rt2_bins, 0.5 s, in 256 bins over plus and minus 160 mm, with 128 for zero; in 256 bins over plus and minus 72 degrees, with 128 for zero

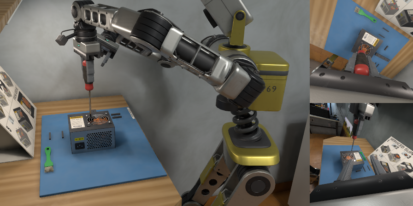R 533 -144 271, 16 93 -33, 88 2 48, 52. L 514 69 271, 0 0 -100, 57 -82 0, 29. Base. Camera 268 1058 612, 3 -92 -40, -100 -4 2

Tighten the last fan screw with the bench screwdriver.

0 128 128 128 128 128 128 134 131 129 122 128 128 226 212 128 128 128
